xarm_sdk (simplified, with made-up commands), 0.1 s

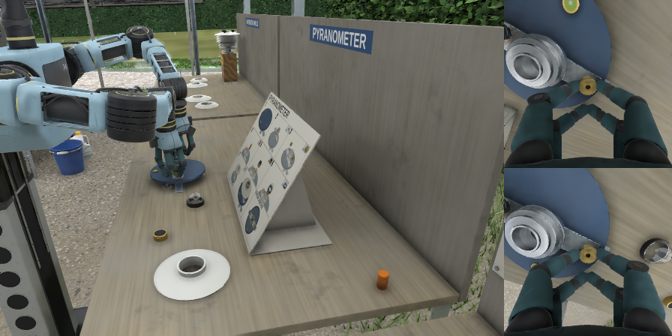R 374 -24 54, 0 -1 -100, 46 -89 0, 19, tips 19 -17 130, 19 18 131, -19 5 127, -19 -7 127. L 407 122 53, 0 0 -100, -50 86 0, 18, tips 19 17 130, 19 -18 131, -19 -6 126, -19 5 127. Base. Camera 436 -1040 498, 16 90 -41, 98 -19 -3
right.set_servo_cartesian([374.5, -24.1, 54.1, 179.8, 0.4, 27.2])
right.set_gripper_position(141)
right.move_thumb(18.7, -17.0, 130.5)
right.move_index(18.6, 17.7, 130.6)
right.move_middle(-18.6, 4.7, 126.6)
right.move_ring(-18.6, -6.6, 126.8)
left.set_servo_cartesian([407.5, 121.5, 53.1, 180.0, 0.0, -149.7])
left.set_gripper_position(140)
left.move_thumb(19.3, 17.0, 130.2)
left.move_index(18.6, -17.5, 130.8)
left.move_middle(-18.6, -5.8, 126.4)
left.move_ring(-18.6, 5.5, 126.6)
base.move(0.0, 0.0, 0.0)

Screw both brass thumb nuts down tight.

right.set_servo_cartesian([374.2, -26.0, 53.7, 180.1, -0.7, 30.7])
right.set_gripper_position(34)
right.move_thumb(18.7, -13.0, 129.5)
right.move_index(18.6, 11.7, 128.6)
right.move_middle(-18.6, 1.7, 125.6)
right.move_ring(-18.6, -3.6, 125.9)
left.set_servo_cartesian([407.1, 122.5, 53.5, 180.1, -1.2, -146.2])
left.set_gripper_position(28)
left.move_thumb(19.3, 13.0, 129.3)
left.move_index(18.6, -11.5, 128.8)
left.move_middle(-18.6, -2.8, 125.3)
left.move_ring(-18.6, 2.5, 125.6)
base.move(0.0, -0.1, 0.0)
